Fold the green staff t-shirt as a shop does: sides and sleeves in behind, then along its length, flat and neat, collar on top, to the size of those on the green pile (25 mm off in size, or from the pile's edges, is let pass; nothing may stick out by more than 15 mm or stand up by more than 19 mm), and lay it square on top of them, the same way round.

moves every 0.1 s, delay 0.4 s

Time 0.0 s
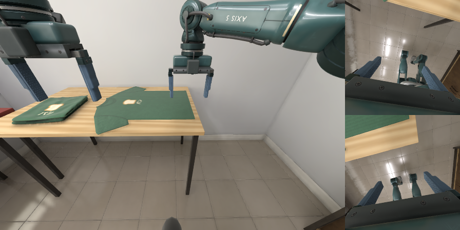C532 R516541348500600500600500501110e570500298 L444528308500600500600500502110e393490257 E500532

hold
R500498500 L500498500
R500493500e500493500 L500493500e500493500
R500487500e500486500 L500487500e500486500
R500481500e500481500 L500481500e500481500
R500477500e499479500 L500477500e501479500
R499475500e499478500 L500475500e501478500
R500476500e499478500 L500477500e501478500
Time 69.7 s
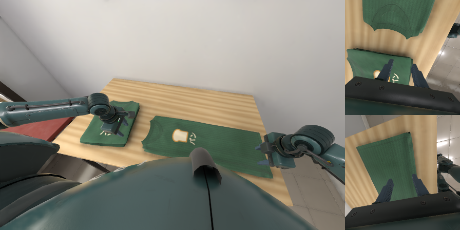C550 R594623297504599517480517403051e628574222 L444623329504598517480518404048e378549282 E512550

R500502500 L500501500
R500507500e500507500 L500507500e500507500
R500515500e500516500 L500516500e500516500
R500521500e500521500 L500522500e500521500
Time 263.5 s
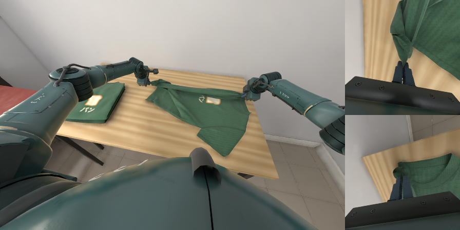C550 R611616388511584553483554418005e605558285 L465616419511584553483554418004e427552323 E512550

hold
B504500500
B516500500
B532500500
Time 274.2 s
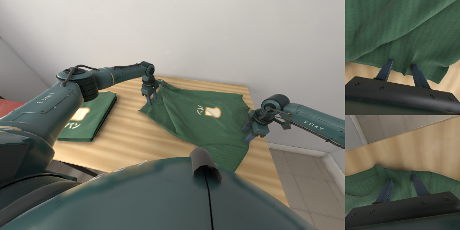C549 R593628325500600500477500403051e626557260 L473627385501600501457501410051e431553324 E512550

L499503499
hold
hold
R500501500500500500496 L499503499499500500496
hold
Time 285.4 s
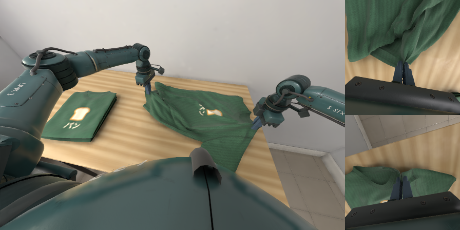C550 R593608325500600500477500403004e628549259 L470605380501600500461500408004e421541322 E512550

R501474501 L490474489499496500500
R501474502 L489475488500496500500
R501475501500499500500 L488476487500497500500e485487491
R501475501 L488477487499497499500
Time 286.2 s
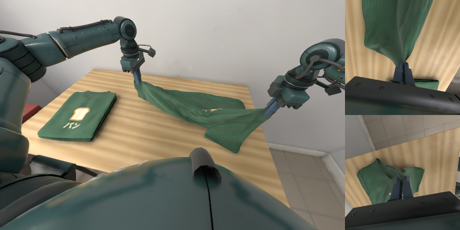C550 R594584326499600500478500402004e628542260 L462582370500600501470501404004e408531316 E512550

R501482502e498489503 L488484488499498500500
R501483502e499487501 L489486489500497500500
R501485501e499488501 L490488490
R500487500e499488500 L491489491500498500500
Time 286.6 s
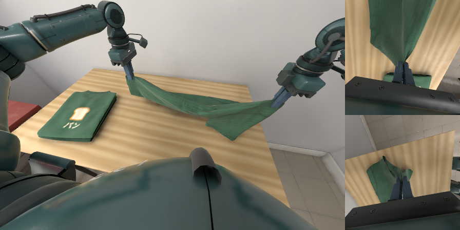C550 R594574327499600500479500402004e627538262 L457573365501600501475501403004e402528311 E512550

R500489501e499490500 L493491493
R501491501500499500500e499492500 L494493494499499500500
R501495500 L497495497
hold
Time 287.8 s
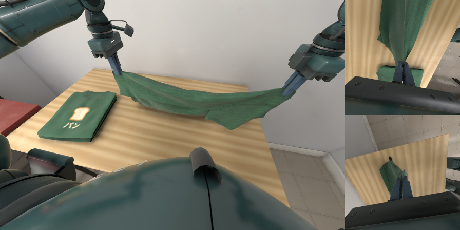C550 R595563327499600500480500402004e626530263 L449563358501600500479500402004e395525306 E512550

B451506500
B453506500
B462505500
B476504500
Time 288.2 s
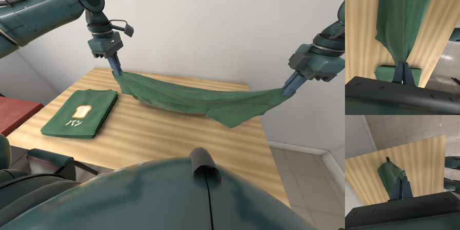C550 R595563327499600500480499402004e625529260 L449564357501600499479500402004e394525303 E512550

hold
R501501503
hold
hold
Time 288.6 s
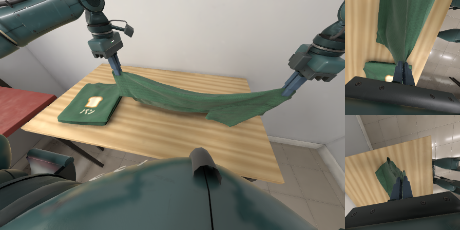C549 R595563328499600500480500402004e626530262 L449563358501600500479500402004e395525304 E512550

hold
hold
hold
hold
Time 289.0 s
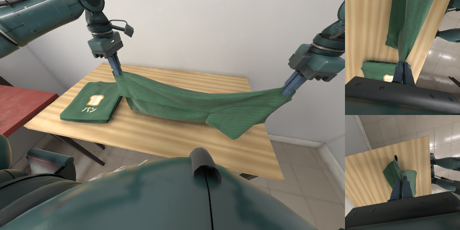C550 R595563328499600500480500402004e626529263 L449563357501600500479500402004e395525305 E512550

hold
R500498500 L500498500
R500494500e500494500 L500494500e500494500
R500486500e500486500 L500486500e500486500
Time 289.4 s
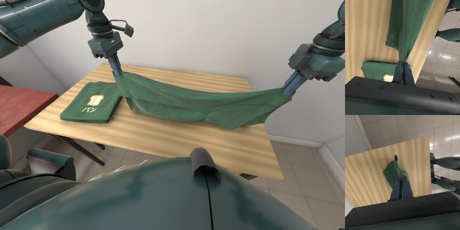C550 R595563328499600500480500402004e626529263 L449563358501600500479500402004e395525305 E512550

R500479500e500480500 L500479500e500480500
R500475500e500477501 L500475500e501477500
R500476500e500478500 L500476500e501478500
R500479500e500481500 L500479500e500481500
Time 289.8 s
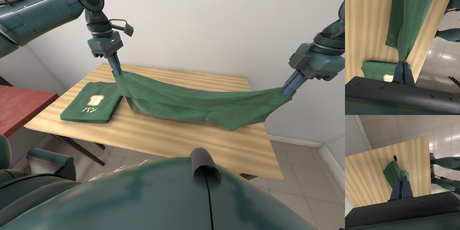C550 R595562328499600500480500402004e626529263 L449563358501600500479500402004e395525306 E512550

R500480500e500480500 L500480500e500481500
R500480500e500480500 L500480500e500480500
R500481500e500481500 L500481500e500480500
R500481500e500481500 L500481500e500480500
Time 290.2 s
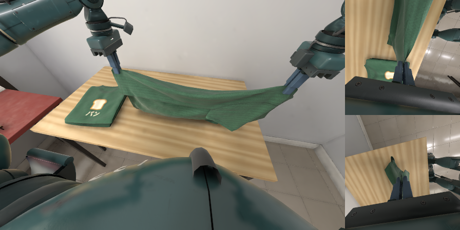C549 R595561328499600500480500402004e626529263 L449561358501600500479500402004e396525306 E512550

R500482500e500481500 L500481500e500481500
R500482500e500481499 L500482500e500482500
R500486499e501484499 L500487499e499484500
R500493500e501490499 L500493500e499489500
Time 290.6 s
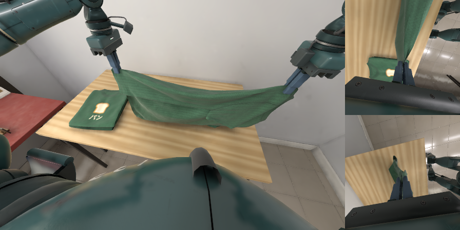C550 R595561328499600500480500402004e626529263 L449561358501600500479500402004e396525306 E512550

hold
hold
hold
hold
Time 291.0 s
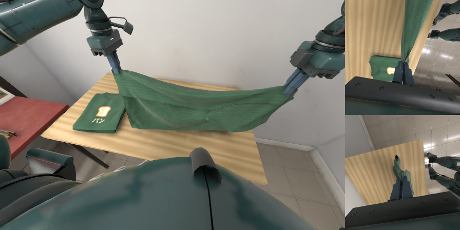C550 R595562328499600500480500402004e626529263 L449562358501600500479500402004e396525306 E512550

hold
R500496498501500500500 L500497498501500500500
R500494495502500499500 L499494496502500500500
R499492493503500499500 L498491494503499499500
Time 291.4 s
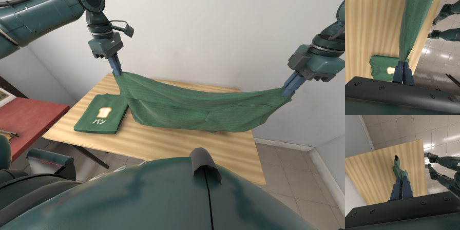C550 R595563328499600500480500402004e626530263 L449564358501600500479500402004e395525306 E512550

R499490493504500499500 L498490492504499499500
R499489492505500499500 L498489492504500499500
R499488491505500499500 L498488492505500499500
R499486490505500499500 L498486490505500499500
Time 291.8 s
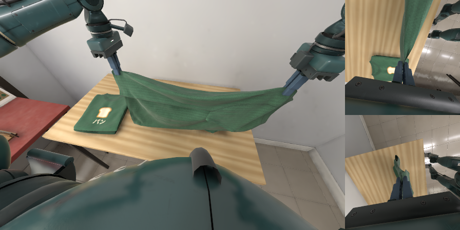C550 R595562327500600502480501402004e627529262 L449562357501600501479502402004e395525305 E512550

R499485489505500499500 L498485489506500499500
R499484488506500499500 L498484488506500499500
R499483487507500499500 L497483488506500498500
R498483487507500498500 L497482487507500498500
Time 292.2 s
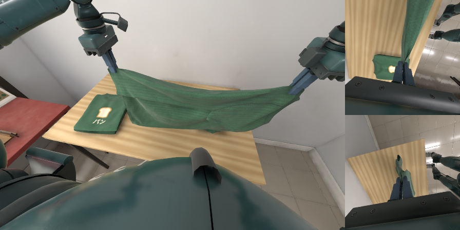C550 R594557323501600509480509402004e629528258 L448558353502600508479509403004e391525301 E512550

R498482487507500498500 L497482487507499499500
R499481486507500499500 L497481487507499499500
R499482486507500499500 L498481487507500498500
R499482486507500498500 L497481487508500498500
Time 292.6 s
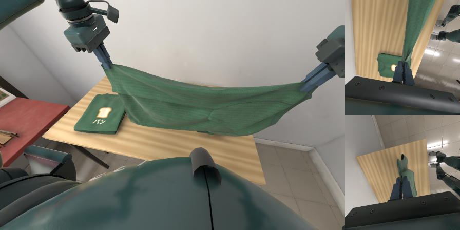C550 R594550318503598518480518404004e631527252 L447551348504598518479518404004e387524296 E512550

R498482487507500498500 L497482487508500499500
R498482488507500499500 L497482488507500499500
R499483488507500499500 L497482488506500499500
R499484488506500498500 L497483488506500498500
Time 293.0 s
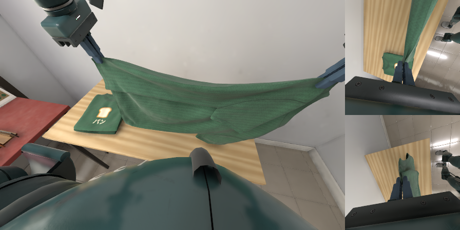C550 R593542312505596529481529406004e633526246 L446542342507596529481529406004e383524291 E512550

R499484488506500498500 L498484489506500499500
R499485489506501499500 L498486490506500499500
R499487491505501499500 L498487491505500499500
R499488492504500499500 L498488492505500499500
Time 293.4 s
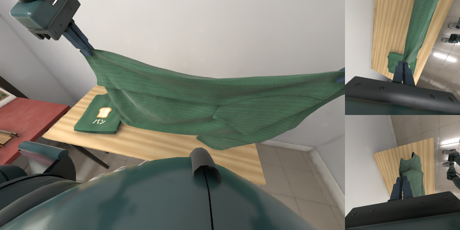C550 R592534306507592539482540410004e634525241 L444534337508592539481540410004e381524287 E512550

R499490493504500499500 L498490493504500499500
R499492494503500499500 L499491494503500499500e497498494
R500493495502500499500 L499493495503500499500e498497494
R500496497501500500500 L499496498
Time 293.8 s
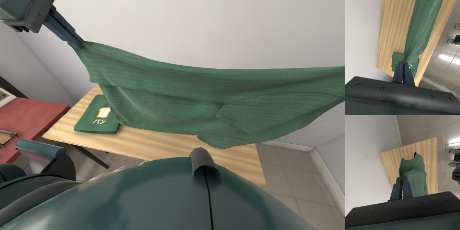C549 R592528301510588547482548414004e634524238 L443528332510588547482548414004e379523284 E512550

R500499499501500500500
hold
hold
hold
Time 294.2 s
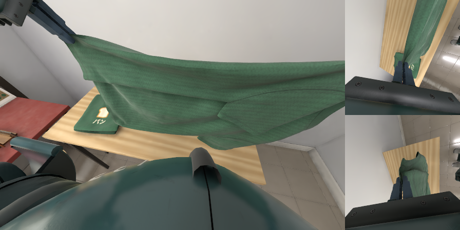C550 R591524299511585551483552417004e634523237 L442524329511585551483553417004e378523282 E512550

hold
hold
R500500501
hold
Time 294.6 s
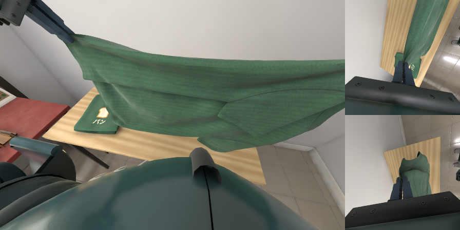C550 R591524298511585552483553417004e634523236 L442524329511585552483553417004e378523282 E512550

hold
hold
hold
hold
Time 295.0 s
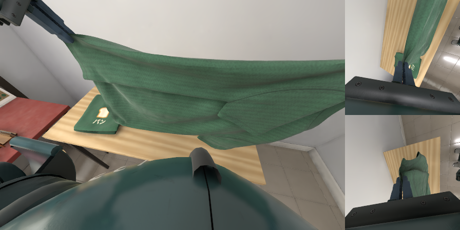C550 R591524299511585552483553417004e634523236 L442524329511585552483553417004e378523282 E512550

hold
hold
hold
hold
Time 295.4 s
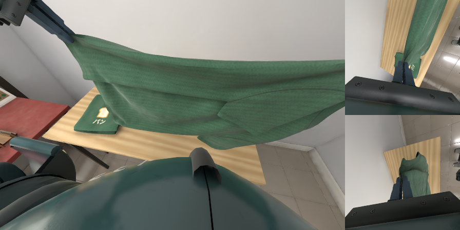C550 R591524299511585552483553417004e634523236 L442524329511585552483553417004e378523282 E512550

hold
hold
hold
hold
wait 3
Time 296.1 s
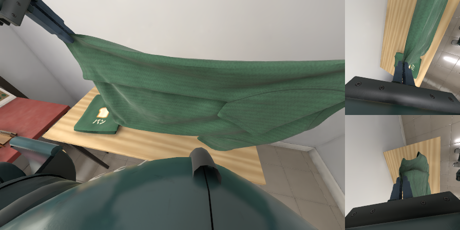C550 R591524299511585552483553417004e634523236 L442524329511585552483553417004e378523282 E512550

hold
R501497500501500500500 L500497499501500500500
R501495499502500500500 L499495499502500500500
R501494499503500499500 L499494499503500500500
R500492499503500499500 L499492499504500499500
